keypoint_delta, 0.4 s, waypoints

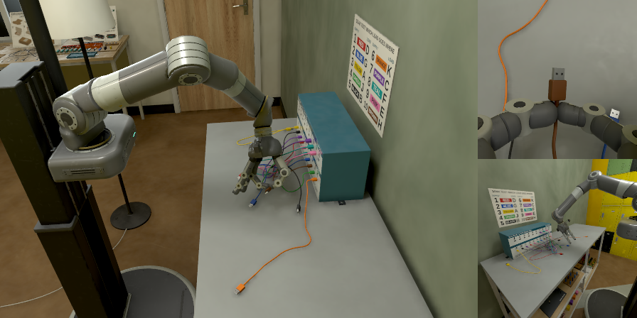R 62 792 1002, 7 83 -55, -93 26 27, 0, tips 0 -12 158, 30 112 168, 0 9 161, -30 109 168. Base. Camera 893, -3 55 83, 100 5 0

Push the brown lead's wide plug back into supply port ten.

R476491514554474492554479481t500504498i500506496m500493496r500507496 B500500500
